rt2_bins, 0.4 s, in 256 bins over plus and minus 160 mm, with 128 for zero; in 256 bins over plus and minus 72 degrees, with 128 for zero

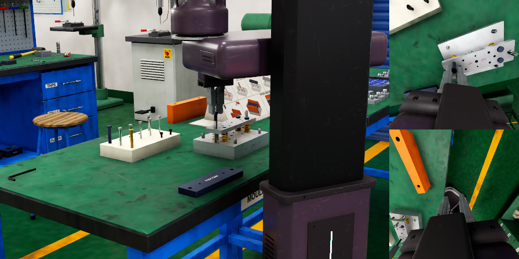R 330 -453 179, 1 0 -100, -63 -78 -1, 26. L 354 10 133, 0 0 -100, 1 -100 0, 14. Base. Camera -1123 713 487, 89 -38 -25, -40 -92 -2

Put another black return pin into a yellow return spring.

0 128 128 128 128 128 128 185 128 129 102 128 128 128 255 128 128 128
